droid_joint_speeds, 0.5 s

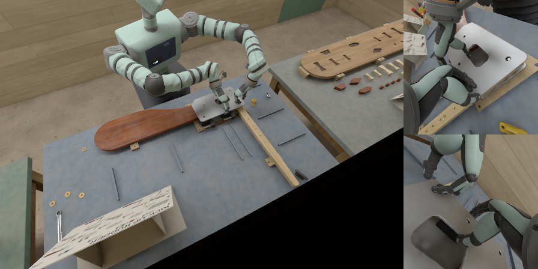R joints 106 19 -85 87 87 -110 143, 552 74 65, 15 -4 -99, 96 -24 15, 55, tips 13 8 105, 17 76 105, 4 76 105. L joints 91 53 -67 72 140 -99 -32, 581 177 81, 4 26 -97, 17 95 26, 12, tips 13 -27 104, 18 -51 105, 3 -52 105. Torso joints 191. Base. Camera 982 -403 845, -41 31 -85, 64 77 -3

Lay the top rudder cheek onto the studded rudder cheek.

[-0.04, -0.02, -0.02, -0.02, -0.06, 0.03, 0.00, 0.51, -0.001, -0.002, 0.000, 0.000, 0.000, 0.000, -0.002, -0.002, 0.002, -0.04, -0.03, 0.00, -0.02, -0.04, 0.03, -0.03, 0.84, 0.000, 0.000, 0.000, 0.002, -0.001, 0.000, 0.000, 0.000, 0.000, 0.000, 0.000, 0.000, 0.000]
